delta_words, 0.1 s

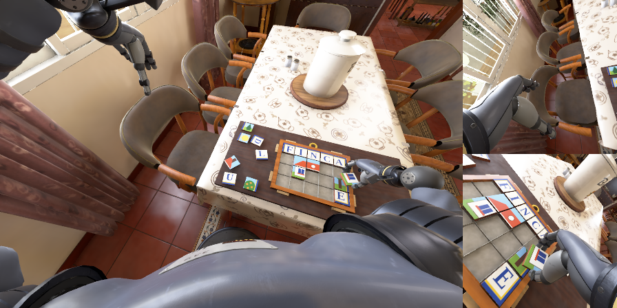R 484 581 253, 0 100 -6, -2 6 100, 51, tips 15 13 124, 24 79 125, 6 79 125, -10 43 56, -22 42 51. L -216 233 388, 0 100 0, 18 0 -98, 96, tips 15 12 123, 21 -106 124, 4 -106 125, -13 -107 122, -28 -104 102. Base. Camera 653, 0 84 54, 100 0 0

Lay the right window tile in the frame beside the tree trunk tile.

R left 11 away 1 tipnear 1 ccw 10 close 14t500510499i500495499m500495499r500500500l501500501 L right 0 B500500500
